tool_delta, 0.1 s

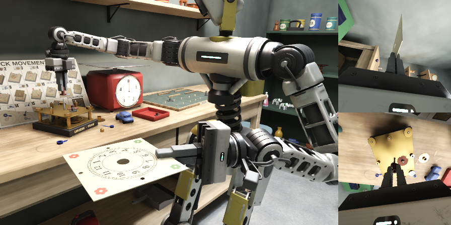R -432 196 1016, 0 100 0, 39 0 92, 11. L -5 200 413, -96 0 -27, 0 -100 0, 1. Base. Camera 370, 1 27 96, 100 -3 0

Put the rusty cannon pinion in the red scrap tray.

R484481472500500500489 L500501500499500500499
